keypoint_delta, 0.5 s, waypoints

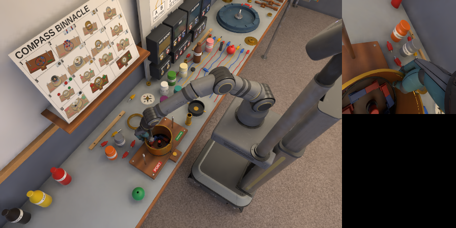R -108 1015 492, 33 94 -6, -93 33 18, 0, tips 12 33 103, 19 43 104, 5 44 105. Base. Camera 1069, 1 85 53, 100 -1 0

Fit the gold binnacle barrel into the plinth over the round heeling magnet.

R509497498487505502487503503t502530482i496483491m498478483 B500500500
